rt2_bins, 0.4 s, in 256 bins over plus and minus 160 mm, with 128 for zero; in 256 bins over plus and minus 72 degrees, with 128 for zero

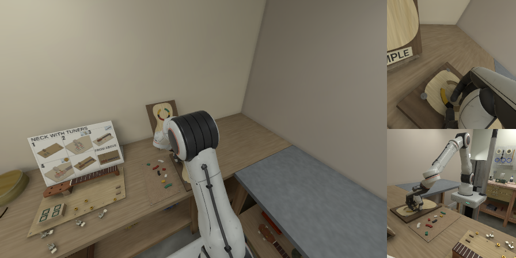R 617 -90 19, 0 1 -100, 17 -98 -1, 8, tips 24 46 155, 25 87 157, 9 62 104, -14 57 93, -30 56 84. Base. Camera 21 119 726, 74 -35 -58, -43 -90 0

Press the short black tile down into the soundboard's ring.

0 124 138 136 131 129 128 240 128 128 128 128 128 128 128 128 128 128 128 128 128 128 128 128 128 128
